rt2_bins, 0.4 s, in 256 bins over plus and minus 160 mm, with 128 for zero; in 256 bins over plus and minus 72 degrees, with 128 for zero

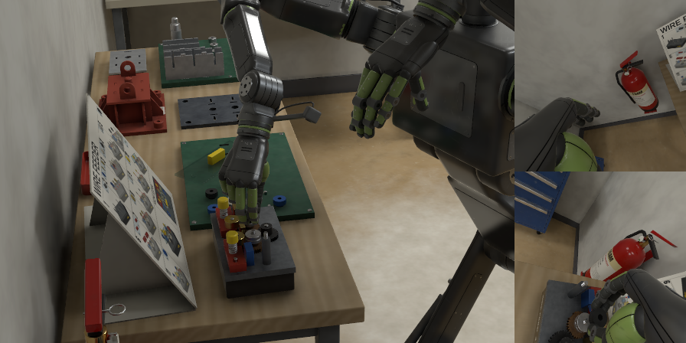R 464 -83 991, 1 -1 -100, 77 64 0, 17, tips 14 31 124, 23 62 124, 7 64 126, -10 43 56, -22 42 51. L 403 211 1278, 0 0 -100, -100 0 0, 96, tips 15 12 123, 21 -106 124, 4 -106 125, -13 -107 122, -28 -104 102. Base. Camera 1109 1028 1766, -45 -76 -47, -85 53 -4

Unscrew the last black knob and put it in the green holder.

0 128 127 137 128 128 127 248 128 127 128 129 129 128 128 129 128 128 128 128 128 128 128 128 128 128 128 128 128 0 128 128 128 128 128 128 128 128 128 128 128 128 128 128 128 128 128 128
